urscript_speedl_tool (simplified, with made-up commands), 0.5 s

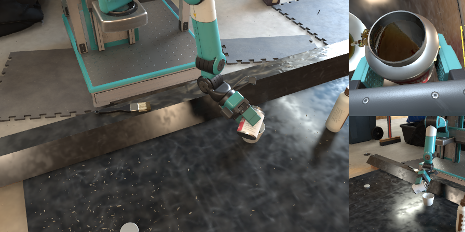R 247 751 696, 69 41 -60, 5 -85 -52, 64. Camera 957, 0 72 69, 100 0 0

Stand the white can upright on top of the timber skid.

speedl(in_tool([0.030, -0.001, -0.040, 0.34, 0.19, 1.29]), a=5)
rq_move(119)
